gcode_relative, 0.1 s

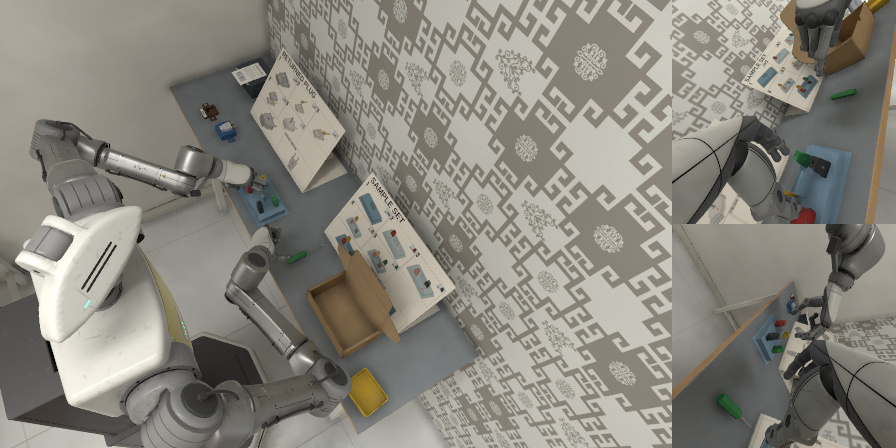R 449 160 140, 65 -5 -76, 8 100 1, 46, tips 12 8 134, 17 94 136, 7 47 80, -11 43 71. L 449 396 123, 29 12 -95, -81 56 -18, 59, tips 12 -12 134, 25 -88 136, 7 -87 136, -11 -44 71. Base. Camera 215 -379 1386, 30 37 -88, 87 -49 8

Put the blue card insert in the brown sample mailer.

T1 G91 G1 X0.0 Y0.0 Z0.0 A0.0 B0.0 C0.0 S46.1
T2 G91 G1 X7.3 Y1.9 Z0.5 A-2.2 B2.1 C5.5 S50.9
T2 M100 (index) -0.1 1.3 -0.5
